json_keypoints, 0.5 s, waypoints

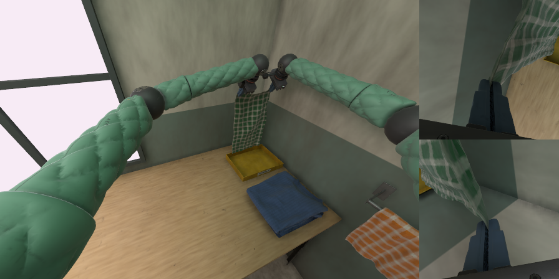R 1135 -239 531, 62 7 -78, 70 40 59, 2. L 1026 -44 533, 52 29 -80, -70 -39 -60, 2. Base. Head 8 35. Camera 159 8 823, 80 11 -58, 14 -99 0
{"right": {"points": [1061.1, -247.8, 624.6, 1127.8, -243.4, 524.3, 1143.1, -234.7, 537.3]}, "left": {"points": [963.3, -79.5, 629.0, 1017.9, -48.5, 526.2, 1033.2, -39.8, 539.2]}, "base": [0.0, 0.0, 0.000], "head": [0.138, 0.610]}

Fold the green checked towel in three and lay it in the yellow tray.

{"right": {"points": [1076.7, -253.9, 612.3, 1143.7, -248.1, 512.5, 1157.7, -240.0, 524.3]}, "left": {"points": [976.2, -86.7, 616.0, 1030.1, -55.4, 513.0, 1044.0, -47.2, 524.7]}, "base": [0.0, 0.1, 0.000]}
